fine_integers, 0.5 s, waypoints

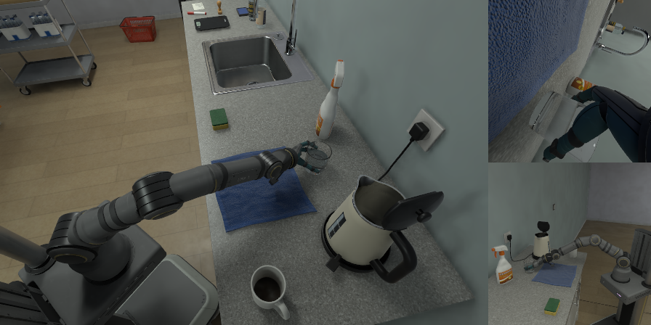R 678 -337 47, 48 -74 -47, 84 54 0, 81, tips 12 -9 104, 18 87 105, 4 89 106. Camera 131 -477 700, 48 39 -78, 60 -80 -4
67833,-33738,4662,10163,18558,-6092,8060,1233,-904,10354,1765,8713,10491,357,8904,10551

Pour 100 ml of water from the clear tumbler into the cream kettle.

67834,-33729,4667,10162,18554,-6088,5198,1336,2107,10509,1748,7241,10829,362,7957,10634
